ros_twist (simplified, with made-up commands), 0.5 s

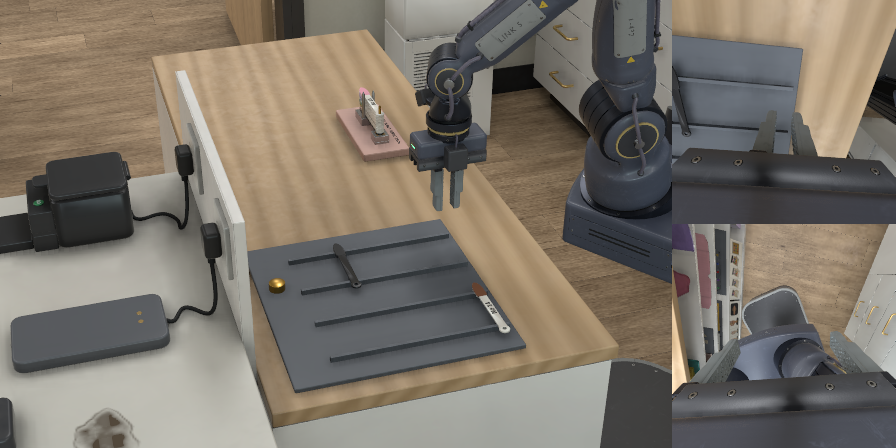R 251 -169 281, 0 0 -100, -31 -95 0, 110. L 234 425 92, 0 0 -100, -54 -84 0, 18. Base. Camera -666 1672 1000, 57 -63 -53, -75 -66 -2

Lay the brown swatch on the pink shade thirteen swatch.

right_twist: {linear: {x: 0.000, y: 0.000, z: 0.000}, angular: {x: 0.00, y: 0.00, z: 0.00}}
right_gripper: {position: 0.110}
left_twist: {linear: {x: -0.199, y: 0.131, z: -0.022}, angular: {x: 0.00, y: 0.00, z: 0.00}}
left_gripper: {position: 0.018}
cmd_vel: {linear: {x: 0.000, y: 0.000}, angular: {z: 0.000}}
